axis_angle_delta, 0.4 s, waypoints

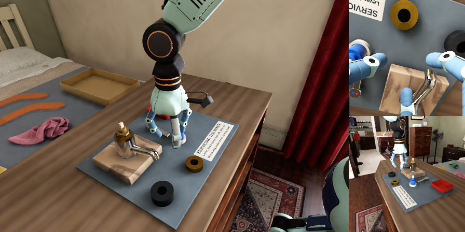R 447 136 120, 0 0 -100, 23 97 0, 57, tips 0 -36 146, 31 18 146, -32 18 147. Base. Camera 198 482 487, 46 -67 -58, -84 -54 -4

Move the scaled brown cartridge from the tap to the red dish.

position: 11.3 4.5 5.3; rotation: 0.01 -0.02 -1.00 12.5; gripper: 5.6; thumb: 0.0 0.0 0.0; index: 0.0 0.0 0.0; middle: 0.0 0.0 0.0
base: 0.0 0.0 0.0
